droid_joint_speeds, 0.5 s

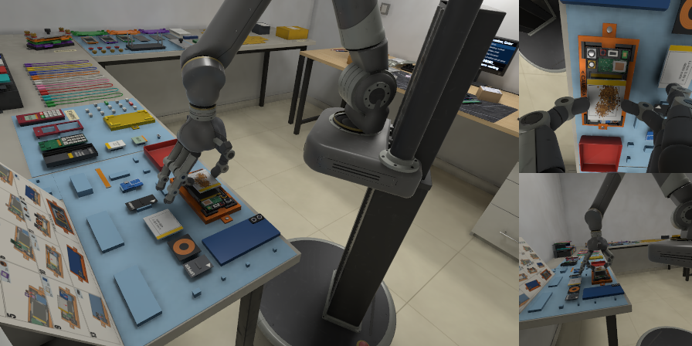R joints -31 21 12 125 -18 40 -23, 382 285 54, 0 0 -100, 49 87 0, 50, tips 0 -37 161, 30 107 170, 0 36 163, -30 101 173. Torso joints 703. Base. Camera 47 863 534, 25 -79 -56, -92 -37 10

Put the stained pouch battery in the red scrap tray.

[0.51, 0.13, 0.15, -0.26, -0.17, 0.18, -1.29, 0.77, 0.000, 0.000, 0.000, 0.000, -0.011, 0.007, 0.000, 0.000, 0.000, 0.000, -0.005, 0.003, 0.000, 0.000, 0.000, 0.000]
